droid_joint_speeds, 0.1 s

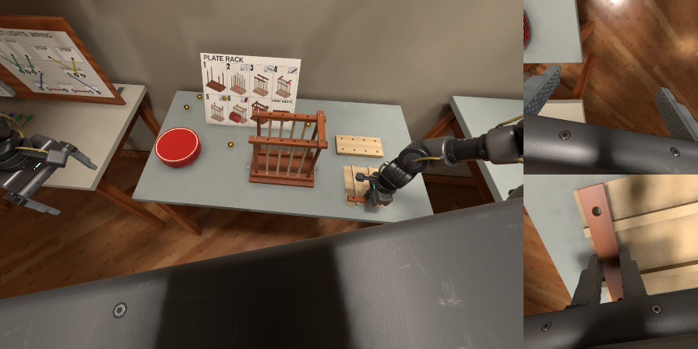R joints 64 62 -122 95 -36 -16 -135, 344 -476 806, 0 0 -100, 96 -28 0, 21. L joints 119 59 -122 129 -75 7 -143, 401 381 1132, 0 0 -100, -87 50 0, 110. Torso joints 896. Base. Head -11 61. Camera 114 -12 1573, 47 -9 -88, -18 -98 0

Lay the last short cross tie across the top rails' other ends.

[0.13, 0.10, 0.02, 0.18, -0.14, -0.04, 0.04, 1.00, 0.00, 0.00, 0.00, 0.00, 0.00, 0.00, -0.01, 0.00, 0.001, 0.000, 0.000, 0.00, 0.00, 0.00]
